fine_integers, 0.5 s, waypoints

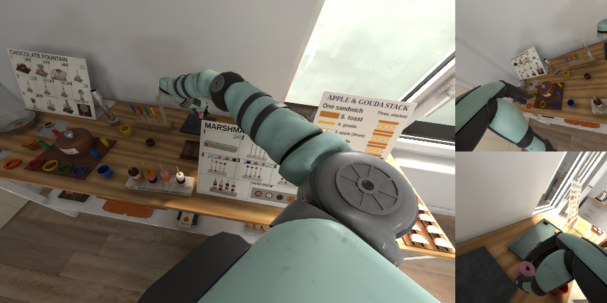R 636 -347 146, 27 -17 -95, -53 -85 1, 18, tips 13 22 105, 18 54 105, 3 52 105. L 414 146 519, 0 0 -100, -100 0 0, 81, tips 13 10 103, 18 -89 104, 3 -90 105. Base. Head -39 47. Camera 109 -50 607, 46 -43 -78, -62 -78 7
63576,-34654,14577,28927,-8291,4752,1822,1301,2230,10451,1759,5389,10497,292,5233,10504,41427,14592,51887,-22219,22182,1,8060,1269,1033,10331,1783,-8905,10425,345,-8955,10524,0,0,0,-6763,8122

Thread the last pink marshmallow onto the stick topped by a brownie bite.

66035,-22684,14571,30449,-3167,5065,336,1308,2746,10355,1748,5113,10431,392,5033,10504,41437,14627,51876,-22220,22187,-12,8060,1269,1033,10331,1783,-8905,10425,345,-8955,10524,3,1,2,-6768,8121
